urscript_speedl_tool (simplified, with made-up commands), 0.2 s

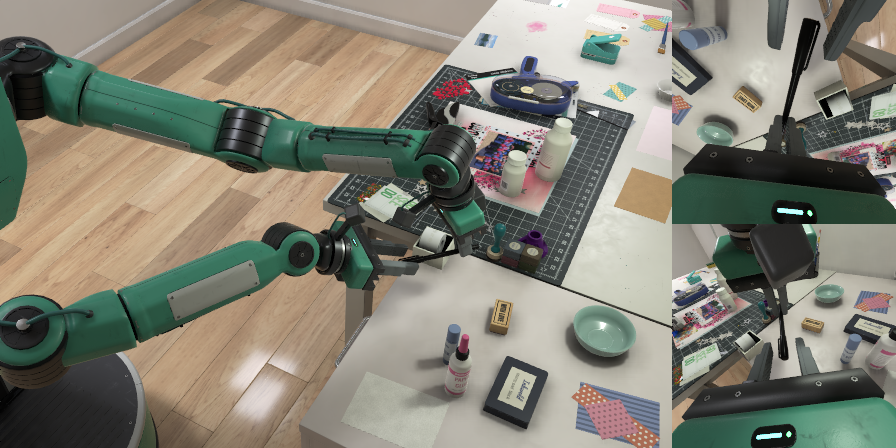R 117 821 822, 87 40 30, 33 0 -95, 34. L 217 825 858, 25 96 10, -33 -1 94, 7. Camera 946, 0 67 74, 100 -1 0

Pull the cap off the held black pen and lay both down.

right: speedl(in_tool([0.002, 0.000, 0.000, 0.02, 0.00, -0.01]), a=5)
right: rq_move(253)
left: speedl(in_tool([0.000, 0.000, 0.000, 0.00, 0.00, 0.00]), a=5)
left: rq_move(254)
